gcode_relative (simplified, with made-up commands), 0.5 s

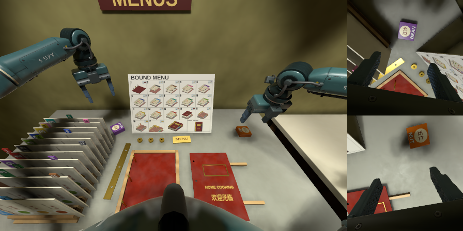R 483 -322 224, 21 0 -98, 2 -100 0, 80. L 569 303 279, -1 -2 -100, 59 -81 1, 79. Base. Head 0 42. Camera 113 0 578, 74 0 -67, 0 -100 0

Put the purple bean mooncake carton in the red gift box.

T1 G91 G1 X40.3 Y-45.5 Z-67.5 A0.0 B-0.3 C0.5 S79.6
T2 G91 G1 X22.6 Y10.3 Z-104.1 A-0.3 B0.8 C3.0 S78.6
